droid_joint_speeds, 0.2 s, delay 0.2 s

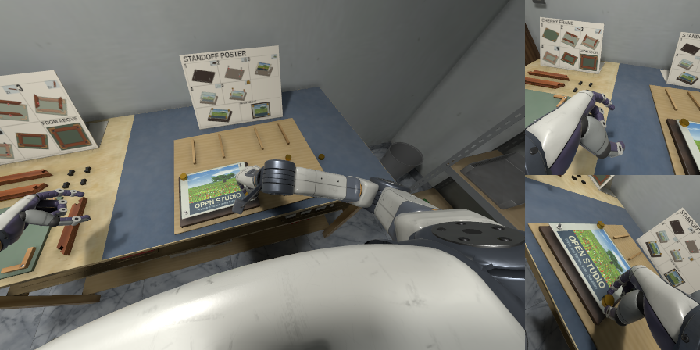R joints 34 33 -61 134 23 -89 46, 395 -46 69, 0 -1 -100, 88 47 0, 10, tips 10 29 124, 19 63 126, 7 45 69, -10 42 62, -21 41 56. L joints 29 111 -63 125 9 -5 136, 428 401 150, 28 -58 -77, -90 -44 0, 38, tips 11 -9 124, 21 -88 125, 5 -36 72, -9 -34 63, -20 -35 59. Torso joints 705. Base. Head -15 56. Camera 119 -18 584, 54 -14 -83, -26 -97 0

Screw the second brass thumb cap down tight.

[0.00, 0.00, 0.00, 0.00, 0.00, 0.00, 0.00, 0.85, -0.013, -0.073, 0.014, -0.008, 0.069, 0.014, 0.000, 0.000, 0.000, 0.000, 0.000, 0.000, 0.000, 0.000, 0.000, -0.01, 0.00, 0.01, 0.00, 0.00, 0.00, 0.00, 0.61, 0.000, 0.000, 0.000, 0.000, 0.000, 0.000, 0.000, 0.000, 0.000, 0.000, 0.000, 0.000, 0.000, 0.000, 0.000, 0.000, 0.000, 0.000, 0.00, 0.00, 0.00]
